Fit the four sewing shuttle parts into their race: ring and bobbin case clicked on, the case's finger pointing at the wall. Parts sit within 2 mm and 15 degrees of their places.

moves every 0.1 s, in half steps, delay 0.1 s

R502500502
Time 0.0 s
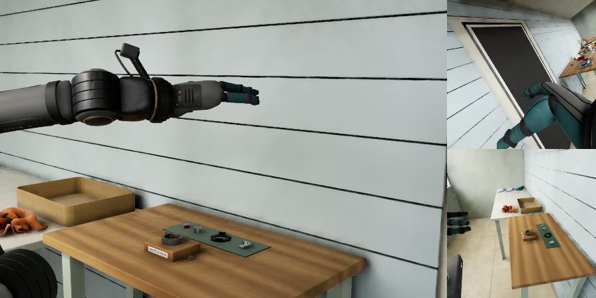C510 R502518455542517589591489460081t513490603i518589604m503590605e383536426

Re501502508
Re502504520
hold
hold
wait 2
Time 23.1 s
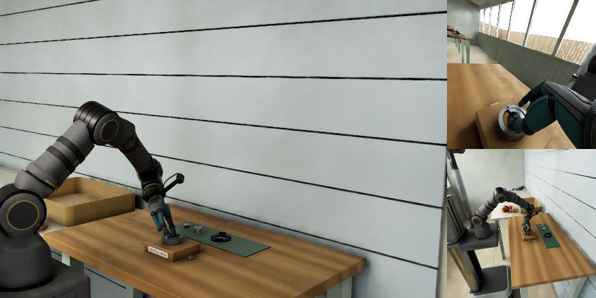C510 R466615575548585477477486404017t513519604i512561605m505536561e425538550

hold
hold
R502488498
R502474500502498500500
R502458504502492500500t499500501
R501450512502480500500t499501500m500500501
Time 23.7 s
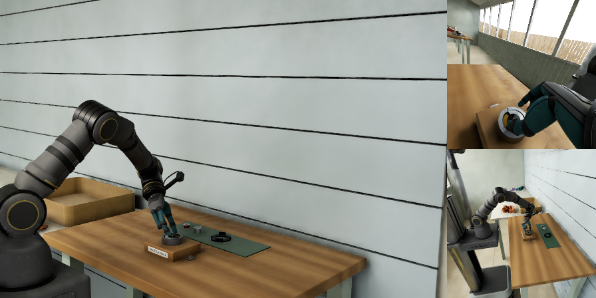C510 R466612576548585477478487403020t513516604i512561605m505536561e425538549

R502452524502464498500t500502500e476472480
R505460534502450496500
R507472542504440496500
R507482544504434496500
R506490546506432496500
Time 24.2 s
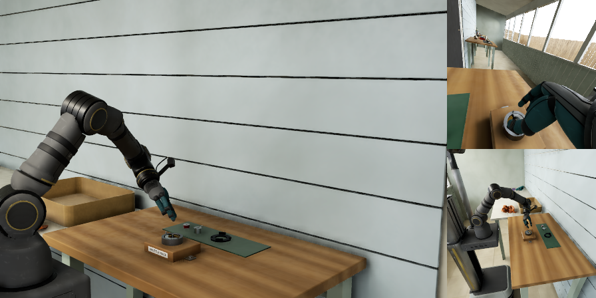C510 R467604582554584494507489401019t513518604i512561605m505536562e420532545

R508496546506432496500
R508500548506432498500
R510504547506432498500
R510506549506432498500
R512510547506432500500
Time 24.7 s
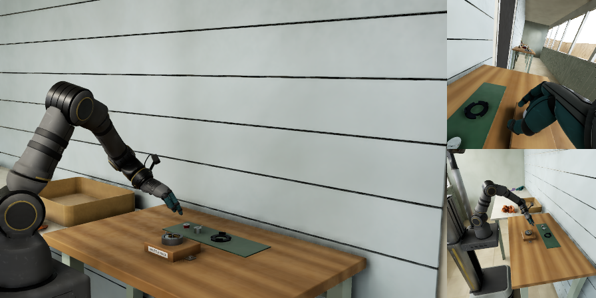C510 R468604593551583524553491416018t513518604i512561605m505536562e413526540

R512512549506432500500
R514514549506432500500
R514516551508432501500
R514520553508432501500
R514524555506432502500
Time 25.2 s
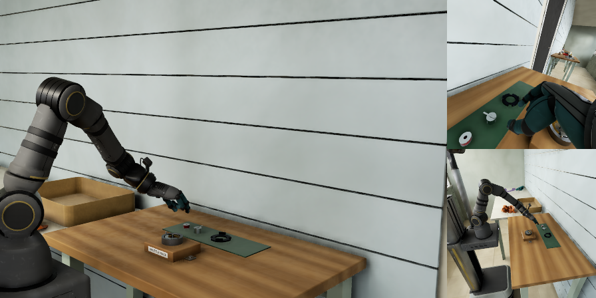C510 R470607604533581549587494451018t513518604i512561605m505536562e410523535

R513528557506434502500
R515534559506436504500e554522496
R513540559506440504500
R512542549504454504500
R507540540502470502500
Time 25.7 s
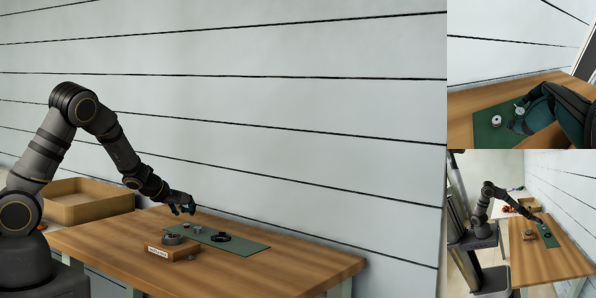C510 R471613617506579561600497495018t513518604i512561605m505536562e417526534

R506526524502484502500
R503514512
hold
hold
hold
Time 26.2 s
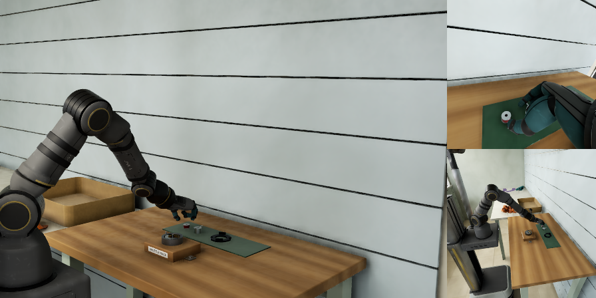C510 R472618621499579562600498505018t513518604i512561605m505536562e424531535

R503508508
R503516516
R502526524
R502530526
R500530524
R500524520
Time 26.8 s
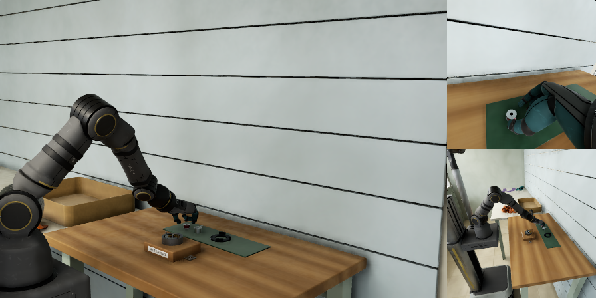C510 R472622625499579562600498505018t513518604i512561605m505536562e427534537

R499516512
hold
hold
Rt500502500i500497500
Rt500505500i500495500
Ri500495500
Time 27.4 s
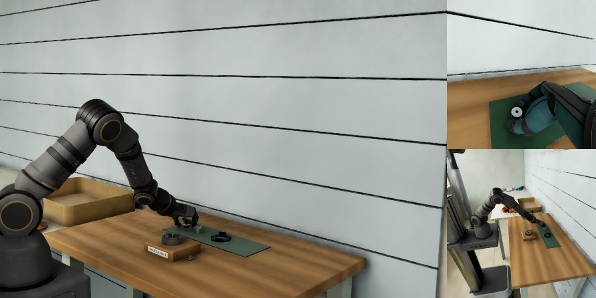C510 R472625627499579562600498505017t513518604i513560605m505536562e430537540

Rt500504500i500495500
Rt500504500i500495500
Rt500504500i501495500
Rt500504500i501494500
Rt500501499i500497499
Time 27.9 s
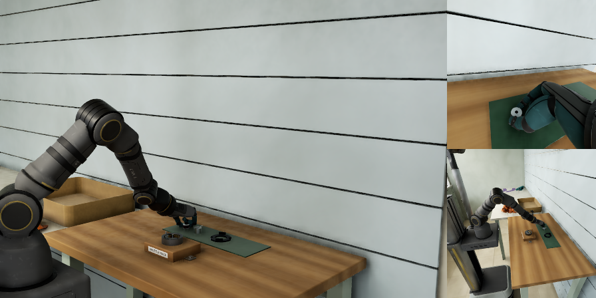C510 R472625627499579562600498505009t513524605i513554606m505536562e430537540

Rt500505499i500493498m500500499
Rt501508498i501492497m500500497
Ri501493498
Rt500509498i501492498m500500497
Rm500500497
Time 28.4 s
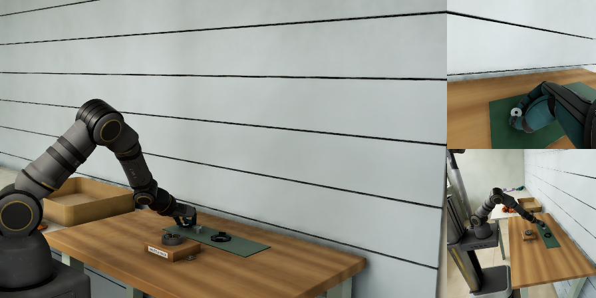C510 R472625627499579562600498505008t513524605i513552605m505536560e430537540

hold
hold
R500484498500502500500t501509498m500500497
R499468492500508500500
R496448474500520500500
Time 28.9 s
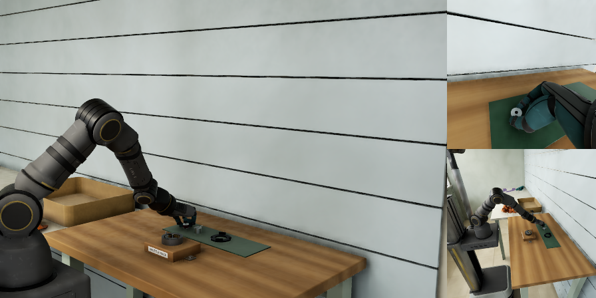C510 R472624627499579562600498505008t513524605i513552606m505536556e430536540

R492438454500534500500m500501498
R491438435500548500500
R488444423500558500500
R485456417500564500500
R485466415500566500500
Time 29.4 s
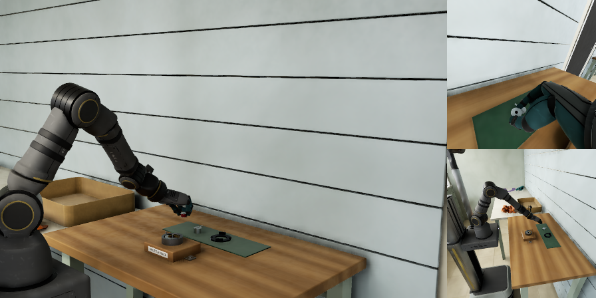C510 R471612616517578560597498476008t513525605i513552606m505537553e417527537

R483476413498566502500
R485482413498568502500
R485488415498568502500
R487492417500568502500
R487496417500568500500e502502500
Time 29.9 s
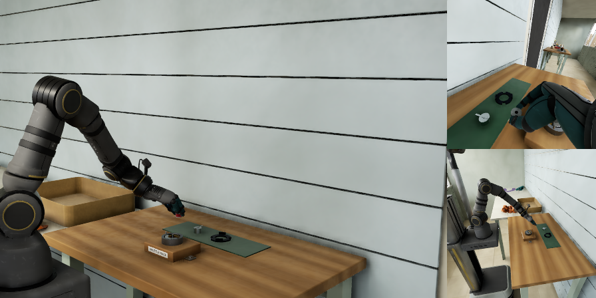C510 R468607597542578546575498434008t513525605i513552606m505537553e408522535

R487502417500566500500
R490510419498564500500
R490516427498560502500
R493522442498548502500
R495526462500534502500
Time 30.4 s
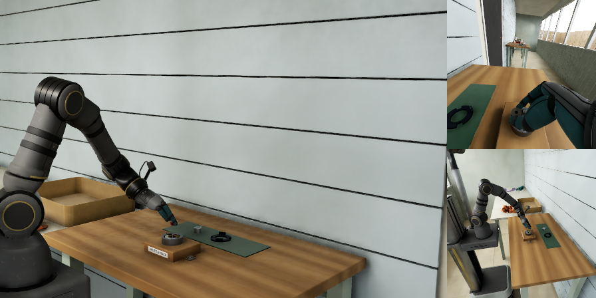C510 R466608580558579523538499408008t513525605i513552606m505537553e409523536

R500520480
R501512490500508500500
hold
hold
hold
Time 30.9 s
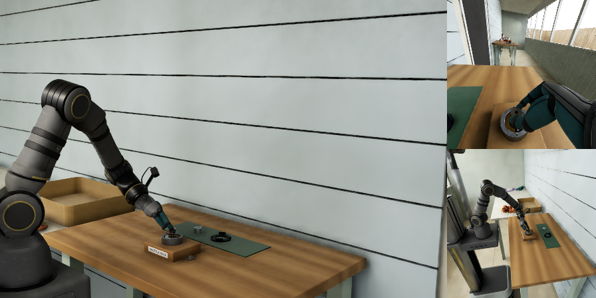C510 R466611576560579516528499404008t513525605i513552606m505537553e412525537

R502502500
R502504500500500498500
R502508500
R502510500
R502512500
R502512500
hold
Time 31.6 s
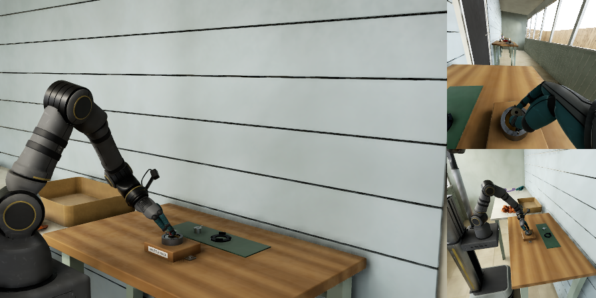C510 R466613576560578516528498404008t513525605i513552606m505537553e413525538

hold
R500502500
R500500500
Rt502509498m500500499
hold
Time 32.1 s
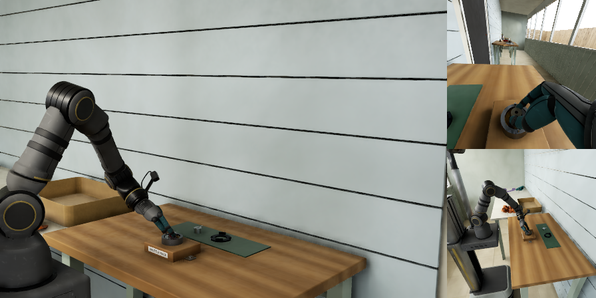C510 R466614576560578516528498404008t513525605i513552606m505537553e414526539

Rt501504499i501496499
Rt499500500i500499500m500500501
Rt499499500i500501500m500500501
Rt499498500i499502500
Rt500498500i500502500
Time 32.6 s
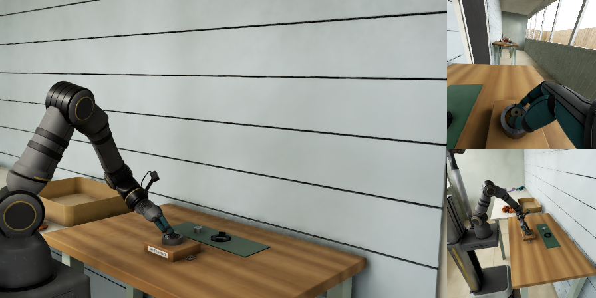C510 R466614576560578516528498404010t513523605i513554606m505537553e414526539

Rt500497500i500503500
Rt500496500i500506500m500500502
Rt500497500i500505500m500498504
Rm500499506
Rm500499506
